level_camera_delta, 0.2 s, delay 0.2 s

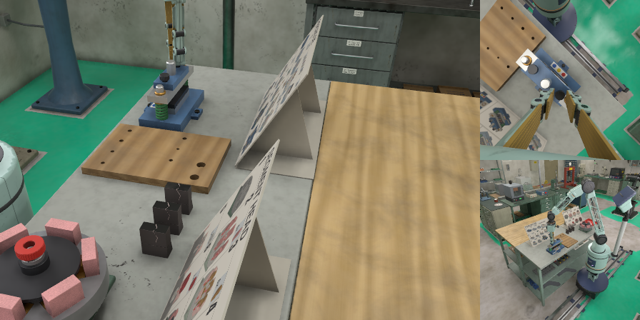R -167 505 1277, 0 100 0, -39 0 92, 33. Base. Camera 1515, 1 56 83, 100 -2 0

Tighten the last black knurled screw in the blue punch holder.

R500500500500500500482 B500500500
